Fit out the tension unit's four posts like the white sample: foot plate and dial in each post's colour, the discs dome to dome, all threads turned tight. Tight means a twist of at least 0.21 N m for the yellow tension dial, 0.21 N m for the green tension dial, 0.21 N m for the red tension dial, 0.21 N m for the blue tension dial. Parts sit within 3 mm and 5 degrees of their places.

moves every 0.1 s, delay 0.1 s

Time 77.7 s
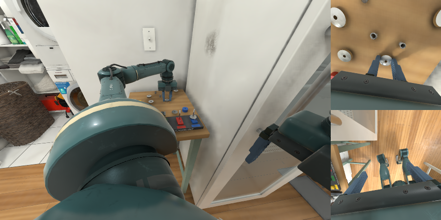C536 R555557272501600500542500409110e597515213 L505596410499600500599501514032e451540357 E565536

L502481495
L504475484e493497497
L507473472e489495495
L510475461
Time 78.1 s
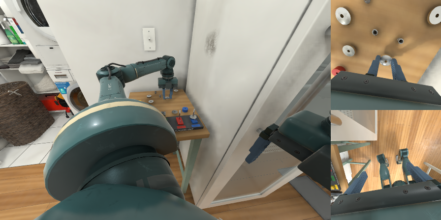C536 R555557272501600500542499409110e597515213 L505590407499600501599501514032e450539357 E565536

L512478455
L513481452
L514483452
L513484451
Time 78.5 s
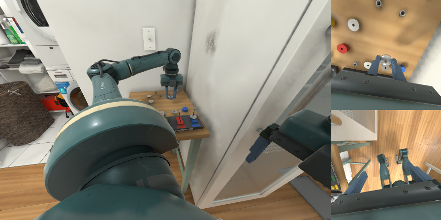C536 R555557272501600500542499409110e597514213 L510580389499600501599501514032e445536354 E565536

L513485451
L513488451
L513493453
L511498461
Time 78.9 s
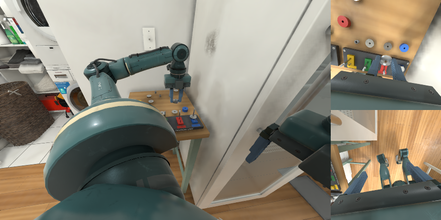C536 R555557272501600500542499409110e597514213 L516574369499600501599501514032e444535354 E565536

L508502473
L505503486
hold
hold
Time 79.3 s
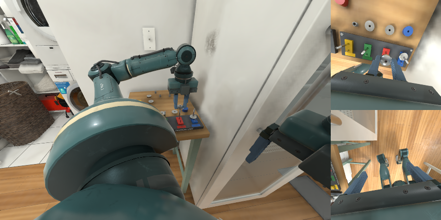C536 R555557272501600500542499409110e597514213 L519574357499600501599501514032e446537355 E565536

hold
hold
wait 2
L499502500
L499504500
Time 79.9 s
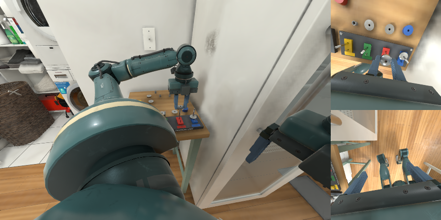C536 R555557272501600500542500409110e597514213 L519574357499600500599501514032e446537355 E565536

L500505500
L501505500
L500504500
L500504500
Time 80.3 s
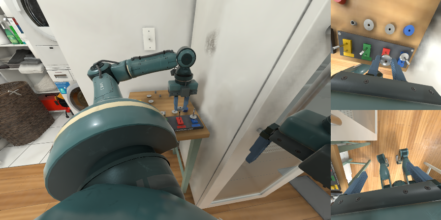C536 R555557272501600500542500409110e597514213 L519576357499600500599501514032e446536355 E565536

L500504500
L500504500
hold
L500501500
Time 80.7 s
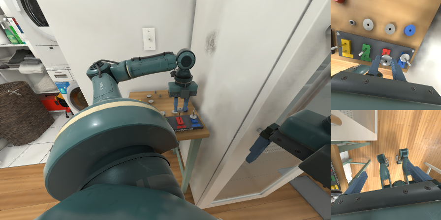C536 R555557272501600500542500409110e597514213 L519577357499600500599501514032e445536354 E565536

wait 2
L500508500
L500516500
L500521500
L500522500
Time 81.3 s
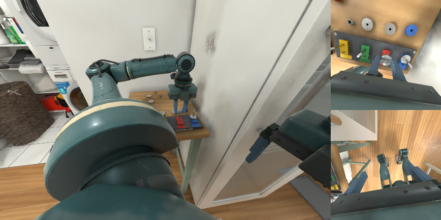C536 R555557272501600500542500409110e597514213 L519581357499600500599501514032e445535354 E565536

L500520500
L500515500
L500508500
hold
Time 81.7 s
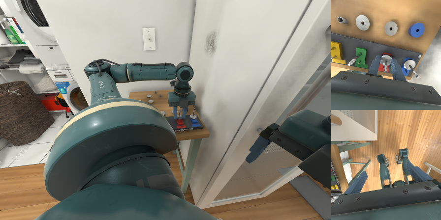C536 R555557272501600500542500409110e597514213 L519589357499600500599501514032e444535353 E565536

hold
L500500500500500500512
hold
hold
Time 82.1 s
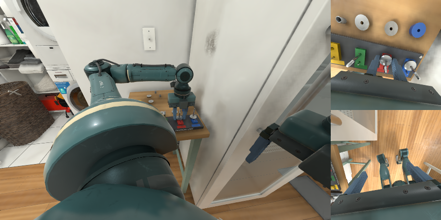C536 R555557272501600500542500409110e597514213 L519590357499600500599501514040e444534353 E565536

hold
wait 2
L500489500
L499477500
L498466501
